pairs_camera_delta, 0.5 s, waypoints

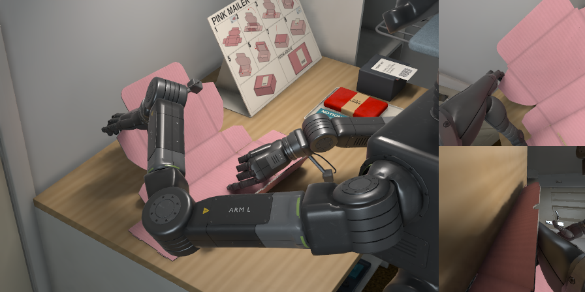R 61 77 1635, -57 24 79, -65 44 -61, 57, tips 15 -3 124, 15 95 126, 6 43 74, -10 40 66, -21 39 59. L -175 6 1529, -1 80 60, 72 42 -55, 96, tips 15 37 106, 21 -129 108, 4 -130 108, -12 -131 104, -31 -125 83. Base. Camera 1044, 0 -81 -59

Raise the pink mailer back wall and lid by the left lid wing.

R: position x=+3 y=+10 z=+9 rotation rx=-1.0 ry=+1.4 rz=-0.3 grip=+1 thumb thumb_x=+19 thumb_y=-1 thumb_z=-1 index index_x=+2 index_y=-1 index_z=+1 middle middle_x=+0 middle_y=+0 middle_z=+0 ring ring_x=+0 ring_y=+0 ring_z=+0 little little_x=+0 little_y=+0 little_z=+0 | L: position x=+57 y=+6 z=-83 rotation rx=-0.7 ry=+10.5 rz=+7.1 thumb thumb_x=+0 thumb_y=+0 thumb_z=+0 index index_x=+2 index_y=+6 index_z=+4 middle middle_x=+0 middle_y=+0 middle_z=-1 ring ring_x=+0 ring_y=-1 ring_z=+0 little little_x=+0 little_y=+1 little_z=+1 | base forward=+0 left=+0 turn_left=+0.0
